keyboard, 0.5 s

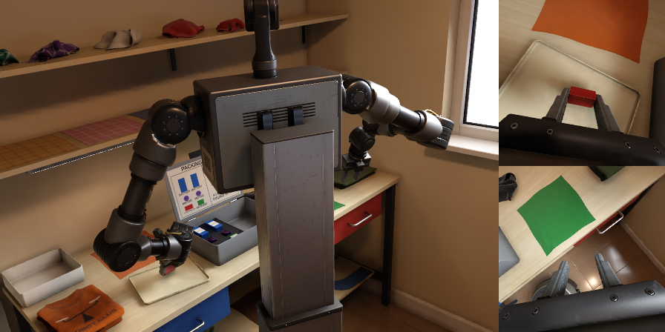R 348 762 1750, -14 90 40, 95 0 32, 46. L -354 934 1441, -37 85 37, 70 -1 71, 43. Base. Camera 1746, -3 36 93, 100 7 0

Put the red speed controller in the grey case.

L> f6 s1 i12 j13 x7
